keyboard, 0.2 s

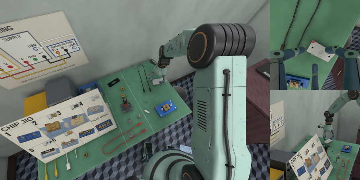R 164 662 470, -5 100 -1, 98 5 19, 61, tips 0 -39 140, 34 20 140, -33 19 141. Base. Camera 709, 0 87 49, 100 0 0

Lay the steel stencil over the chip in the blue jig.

> d1 f16 w1 k1
